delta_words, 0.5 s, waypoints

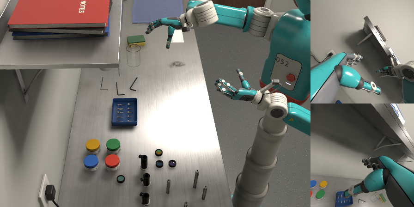R 15 601 918, -49 86 -17, -79 -35 50, 63, tips 10 -8 81, 14 69 82, 3 70 83, -8 70 80, -19 69 68. L 219 635 782, -55 -41 73, 80 0 60, 63, tips 10 8 81, 14 -69 82, 3 -70 83, -8 -70 80, -19 -69 68. Camera 1114, 1 69 72, 100 -1 0

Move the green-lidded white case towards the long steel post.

R down 131 near 1 L down 132 near 1
